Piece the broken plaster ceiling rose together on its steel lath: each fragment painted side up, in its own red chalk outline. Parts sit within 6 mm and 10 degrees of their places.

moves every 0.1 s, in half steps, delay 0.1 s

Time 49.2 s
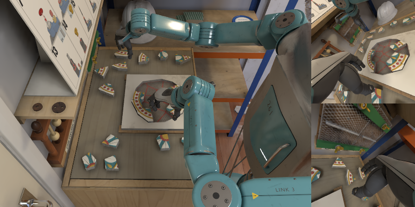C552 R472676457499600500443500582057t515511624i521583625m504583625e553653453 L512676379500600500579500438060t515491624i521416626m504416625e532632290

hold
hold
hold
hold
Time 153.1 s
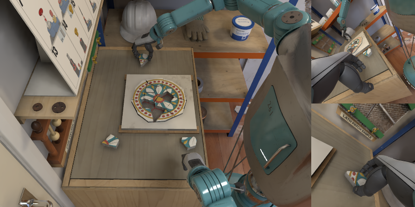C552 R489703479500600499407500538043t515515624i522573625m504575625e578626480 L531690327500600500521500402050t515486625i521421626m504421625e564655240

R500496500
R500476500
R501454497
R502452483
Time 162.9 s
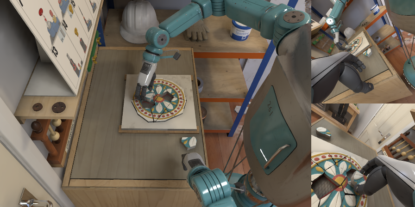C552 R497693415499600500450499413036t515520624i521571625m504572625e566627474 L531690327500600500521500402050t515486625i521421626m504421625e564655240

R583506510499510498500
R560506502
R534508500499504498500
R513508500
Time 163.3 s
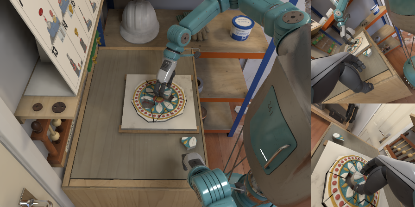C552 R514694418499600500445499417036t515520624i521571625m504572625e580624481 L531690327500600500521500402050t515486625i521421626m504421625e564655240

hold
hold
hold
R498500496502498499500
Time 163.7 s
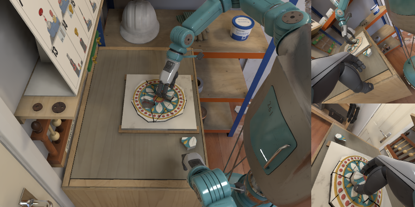C552 R516695418500600499444499417036t515520624i521571625m504572625e581624481 L531690327500600500521500402050t515486625i521421626m504421625e564655240

R497504495
R497508495503500501500
R499512498
R500512500
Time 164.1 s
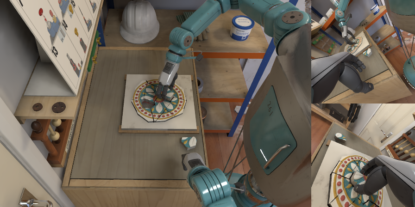C552 R515696417500600501444501417036t515520624i521571625m504572625e580625481 L531690327500600500521500402050t515486625i521421626m504421625e564655240

R501512502
hold
hold
hold
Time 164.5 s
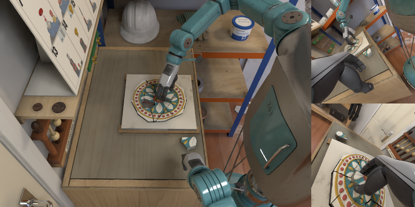C552 R515698418500600501444501417036t515520624i521570625m504572625e579625481 L531690327500600500521500402050t515486625i521421626m504421625e564655240

Rt502509499
R500500500t501506499i500497500m500497499
Rt500502500i500499500m500499500
Rt499499500i500501500m500501500
Rt499499500m500502500
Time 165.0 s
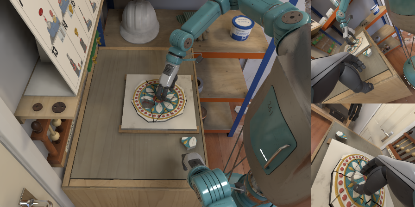C552 R515698418500600501444501417037t516520624i521571625m504572625e579625481 L531690327500600500521500402050t515486625i521421626m504421625e564655240

Rt500498500i500502500m500502500
Rt500498500i500503500m500503500
Rt500494500i500506500m500506500
Rt500491500i500510500m500510500
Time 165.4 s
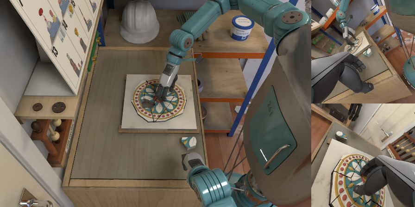C552 R515698418500600501444501417043t515517625i521574625m504575626e579625481 L531690327500600500521500402050t515486625i521421626m504421625e564655240

Rt500493500i500509500
hold
hold
hold
hold
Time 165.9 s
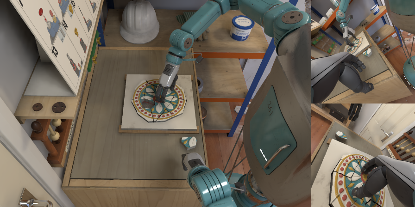C552 R515698418500600501444501417059t515509625i521583625m504584626e579625481 L531690327500600500521500402050t515486625i521421626m504421625e564655240

hold
R500498500
R500490500
R501482497500498500500
R505482488500494500500
R510488472500486500500
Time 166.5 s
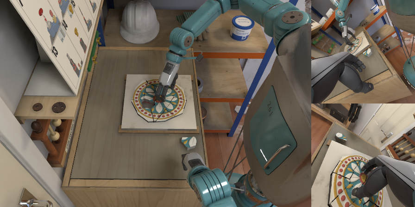C552 R515696417500600501445501417060t515509625i521584625m504584626e580625481 L531690327500600500521500402050t515486625i521421626m504421625e564655240

R523492440500472500500
R534496411500458500500
R539500395499450498500e436514469
R542500392499448498500
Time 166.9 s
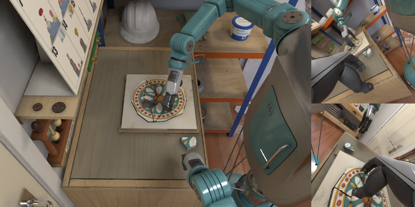C552 R521694403500600501466501406060t515509625i521584625m504584626e574627478 L531690327500600500521500402050t515486625i521421626m504421625e564655240

R539500391498448501500
R541500390497448499500
R541502394499448498500
R539504402500452500500e428518425
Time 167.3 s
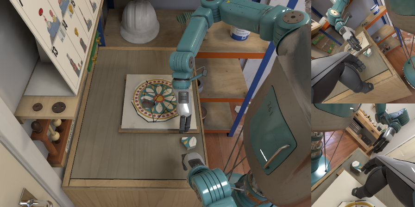C552 R530695379500600500505500400060t515509625i521584625m504584626e558631468 L531690327500600500521500402050t515486625i521421626m504421625e564655240

R528508429500466500500e449512439
R516510458500480500500e472512460
R507510483e489508483
R503504496497498499500
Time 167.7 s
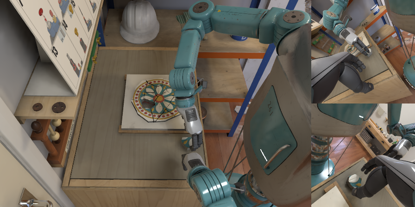C552 R535696365500600500527500404060t515509625i521584625m504584626e546635455 L531690327500600500521500402050t515486625i521421626m504421625e564655240

hold
R500500500500500500500
R500500500
R498502501t500504500i500497500m500497500
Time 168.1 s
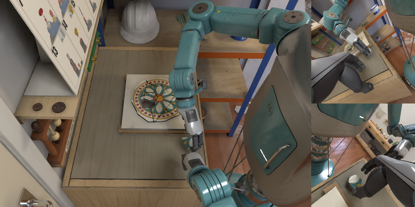C552 R535697365500600500528500404060t515509625i521584625m504584626e546635455 L531690327500600500521500402050t515486625i521421626m504421625e564655240

R498514501t500506500i500495500m500495500
R498530501i500495500m500495500
R500532500501500502500t500505500i500495500m500495500
R500528500t500504500i500495500m500495500
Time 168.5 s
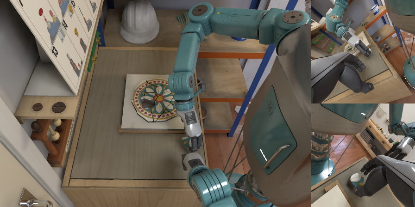C552 R534701365500600500528500404050t515514625i521579625m504580626e546637454 L531690327500600500521500402050t515486625i521421626m504421625e564655240

R500516500t500504500i500495500m500495500
Rt500504500i500495500m500495500
R500500500t500504500i500495500m500494500
Rt500504500i500495500m500494500
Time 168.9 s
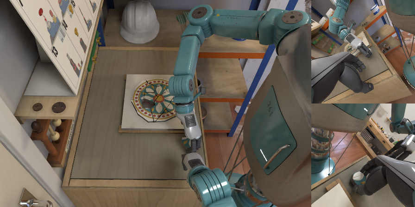C552 R534703365500600500528500404040t515519625i521573625m504574626e546638453 L531690327500600500521500402050t515486625i521421626m504421625e564655240

Rt500499500i500498500m500500499
Rt500505499m500499499
Rt500510498i500497499m500498499
Rm500497499
Ri500495499m500496499
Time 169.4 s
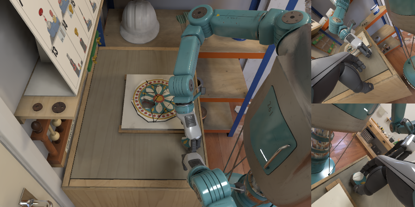C552 R534703365500600500528500404038t515519624i521571625m504573625e546638453 L531690327500600500521500402050t515486625i521421626m504421625e564655240

Rm500495499
hold
R500496500
R500476500
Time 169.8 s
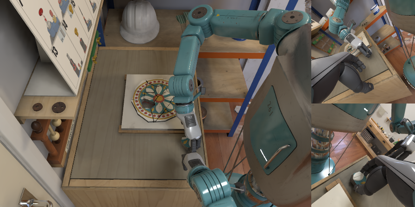C552 R534703365500600500528500404037t515520624i522571625m504573625e546638453 L531690327500600500521500402050t515486625i521421626m504421625e564655240

R498454501
R490452510500504500500
R478464523500508500500
R455480547500514500500
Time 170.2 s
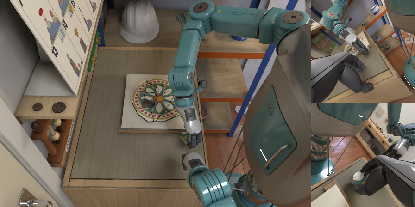C552 R533695367499600500526500403037t515520624i522571625m504573626e546635455 L531690327500600500521500402050t515486625i521421626m504421625e564655240

R434490571499522498500e527478538
R423498584499526498500e532482539
R417500587500528500500
R418500589502528499500
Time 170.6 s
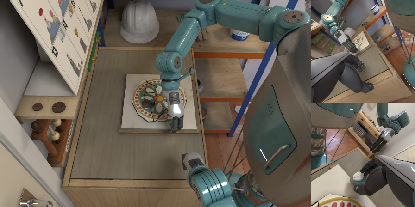C552 R519693382500600500510500400037t515520624i522571625m504573626e552631463 L531690327500600500521500402050t515486625i521421626m504421625e564655240

R418500589503528501500
R421502585501526502500
R427504580500524500500
R444506557500518500500
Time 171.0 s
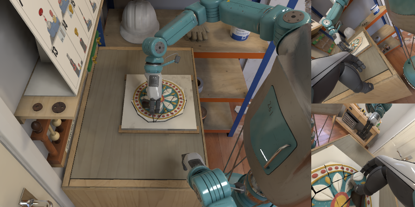C552 R502693401500600500490500401037t515520624i522571625m504573626e556630467 L531690327500600500521500402050t515486625i521421626m504421625e564655240

R468510533501510502500
R487508514501504502500
hold
hold
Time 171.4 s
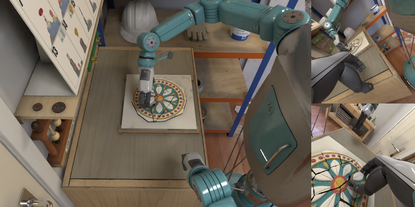C552 R495695408500600500483500402037t515520624i522571625m504573625e556631467 L531690327500600500521500402050t515486625i521421626m504421625e564655240

hold
hold
R501502497500498500500
R499504494500496500500
R500510496
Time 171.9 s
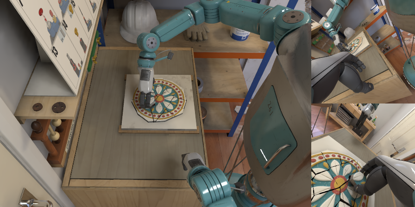C552 R496695407500600500484500401037t515520624i522571625m504573626e556631467 L531690327500600500521500402050t515486625i521421626m504421625e564655240

R499512498
R500512500
R500510500
hold
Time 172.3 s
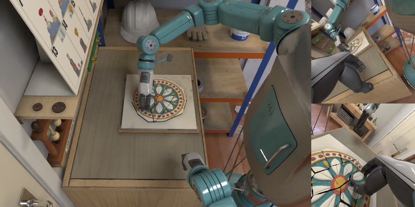C552 R495698407500600500484500401037t515520624i522571625m504573626e556633466 L531690327500600500521500402050t515486625i521421626m504421625e564655240

R500502500
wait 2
Rt500504500i500498500m500498500
Rt500499500i500499500m500499500
Ri500501500m500501500
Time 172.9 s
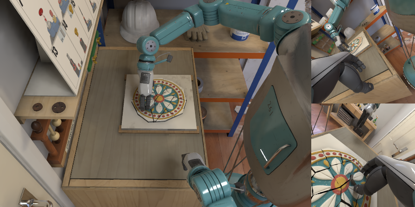C552 R495698407500600500484500401038t515519624i522571625m504573626e556633466 L531690327500600500521500402050t515486625i521421626m504421625e564655240

Rt500499500i500502500m500502500
Rt500499500i500503500m500503500
Rt500497500i500503500m500503500
Ri500506500m500505500
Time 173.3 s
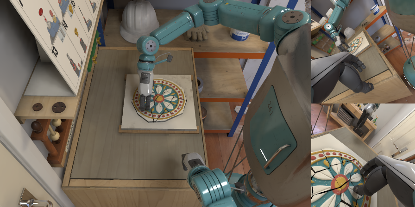C552 R495698407500600500484500401042t515517624i522574625m504575626e556633466 L531690327500600500521500402050t515486625i521421626m504421625e564655240

hold
hold
Rt500499500m500501499
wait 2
R499496507500504500500e504486507
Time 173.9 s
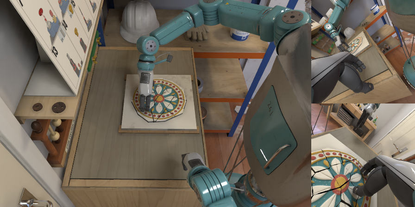C552 R495698407500600500484500401050t515515624i522579625m504580625e556633466 L531690327500600500521500402050t515486625i521421626m504421625e564655240

R500486521500514500500e514482518
R498478551500534500500
R495476589500556500500
R493480615500574500500
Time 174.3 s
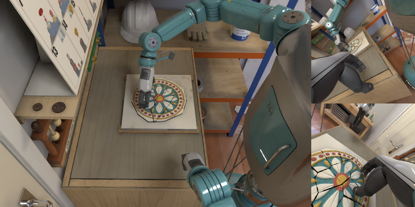C552 R495696412500600500472500404050t515514624i522579625m504580625e559630469 L531690327500600500521500402050t515486625i521421626m504421625e564655240

R492484626500582500500
R493488628500584500500
R492490626500584500500
R492492625500582500500
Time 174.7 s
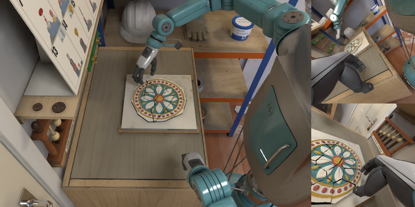C552 R494692439500600500424500435050t515514624i522579625m504580625e575625479 L531690327500600500521500402050t515486625i521421626m504421625e564655240

R493492624500580500500
R495492602500566500500
R496494565500544500500
R496498531500524500500
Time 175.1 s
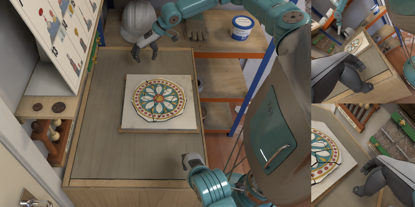C552 R493690464500600500401500486050t515514624i522579625m504580625e584622483 L531690327500600500521500402050t515486625i521421626m504421625e564655240

R498500513
hold
hold
hold
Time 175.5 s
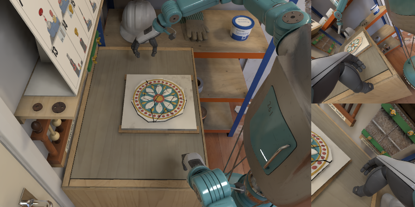C552 R493690468500600500400500497050t515514624i522579625m504580625e585622483 L531690327500600500521500402050t515486625i521421626m504421625e564655240

hold
hold
R501500497
hold
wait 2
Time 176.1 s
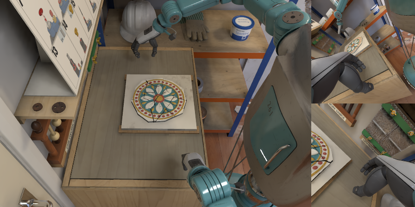C552 R493690468500600500400500496050t515514624i522579625m504580625e585622483 L531690327500600500521500402050t515486625i521421626m504421625e564655240

R500500500
hold
hold
hold
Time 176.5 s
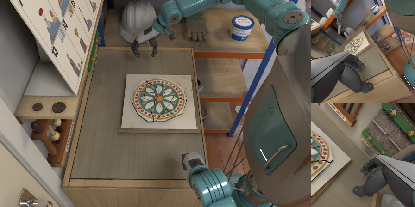C552 R493690468500600500400500496050t515514624i522579625m504580625e585622483 L531690327500600500521500402050t515486625i521421626m504421625e564655240

hold
hold
hold
hold
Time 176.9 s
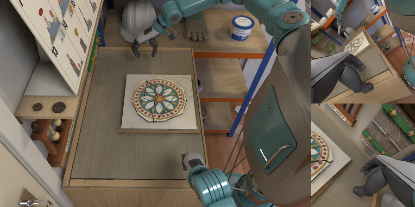C552 R493690468500600500400500496050t515514624i522579625m504580625e585622483 L531690327500600500521500402050t515486625i521421626m504421625e564655240

done
